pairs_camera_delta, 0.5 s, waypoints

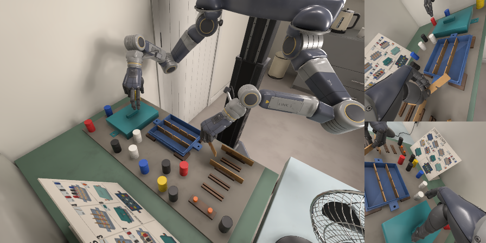R -196 -104 797, -3 71 70, -5 70 -71, 96, tips 15 -12 123, 23 106 124, 6 106 125, -10 40 66, -21 39 59. L 108 69 720, -1 72 70, 97 -15 17, 0, tips 15 -39 124, 23 -52 125, 6 -51 125, -10 -41 58, -22 -41 53. Base. Camera 656, 2 -72 -70

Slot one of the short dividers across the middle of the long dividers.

R: position x=+0 y=+0 z=+0 thumb thumb_x=+0 thumb_y=+0 thumb_z=+0 index index_x=+0 index_y=+0 index_z=+0 ring ring_x=+0 ring_y=+0 ring_z=+1 little little_x=+0 little_y=+0 little_z=+0 | L: position x=-92 y=-42 z=+42 rotation rx=-0.4 ry=+24.8 rz=+24.6 thumb thumb_x=+1 thumb_y=-18 thumb_z=-7 index index_x=-2 index_y=+9 index_z=-4 middle middle_x=+0 middle_y=+10 middle_z=-5 ring ring_x=+0 ring_y=-1 ring_z=-2 little little_x=+0 little_y=-1 little_z=-2 | base forward=+0 left=+0 turn_left=+0.0
